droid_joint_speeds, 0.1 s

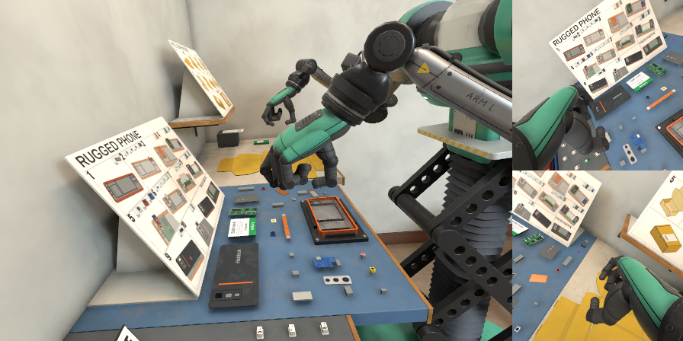R joints 12 43 5 124 49 -86 21, 459 -275 179, 0 17 -99, 100 8 1, 22, tips 16 21 106, 17 73 107, 6 44 75, -10 40 66, -21 39 59. L joints 13 43 3 124 48 -86 21, 459 273 175, -2 -15 -99, -100 9 1, 21, tips 17 -22 107, 17 -72 107, 6 -44 74, -10 -40 66, -22 -39 60. Torso joints 286. Base. Camera 503 673 349, 5 -95 -32, -100 -3 -8

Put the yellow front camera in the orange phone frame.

[-0.01, 0.00, 0.01, -0.01, 0.01, 0.01, -0.01, 0.77, 0.000, 0.000, 0.000, 0.000, 0.000, 0.000, 0.000, 0.000, 0.000, 0.000, 0.000, 0.000, 0.000, 0.000, 0.000, 0.02, 0.00, -0.02, 0.00, -0.01, -0.01, 0.01, 0.78, 0.000, 0.000, 0.000, 0.000, 0.000, 0.000, 0.000, 0.000, 0.000, 0.000, 0.000, 0.000, 0.000, 0.000, 0.000, 0.000, -0.027, 0.152, 0.07]
